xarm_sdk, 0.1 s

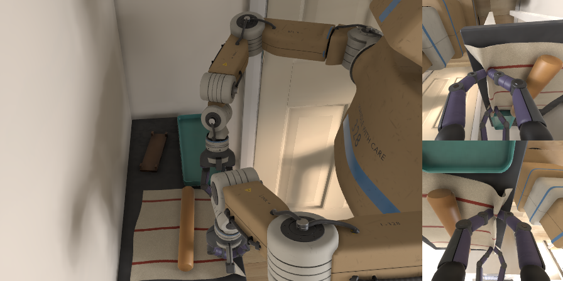R 394 -157 23, 0 26 -97, -100 -1 0, 0, tips 0 -5 147, 0 11 147. L 392 28 22, 0 -26 -97, 100 1 0, 0, tips 0 -1 145, 0 -17 146. Base. Camera 466 608 828, -6 -78 -62, -100 7 0
right.set_servo_cartesian([393.5, -157.4, 23.1, -179.8, 15.0, -89.5])
right.set_gripper_position(0)
right.move_thumb(0.0, -5.3, 146.8)
right.move_index(0.0, 10.7, 147.1)
left.set_servo_cartesian([392.5, 28.2, 22.1, 179.9, 15.0, 90.5])
left.set_gripper_position(0)
left.move_thumb(0.0, -1.1, 144.9)
left.move_index(0.0, -17.0, 145.6)
base.move(0.0, 0.0, 0.0)

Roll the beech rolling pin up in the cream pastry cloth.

right.set_servo_cartesian([366.8, -158.2, 25.1, -180.1, 15.0, -89.5])
right.move_thumb(0.0, 3.8, 142.8)
right.move_index(0.0, -1.4, 142.0)
left.set_servo_cartesian([365.8, 28.0, 23.2, 180.1, 15.0, 90.5])
left.move_thumb(0.0, -6.0, 142.4)
left.move_index(0.0, -10.1, 143.6)
base.move(0.0, 0.1, 0.0)
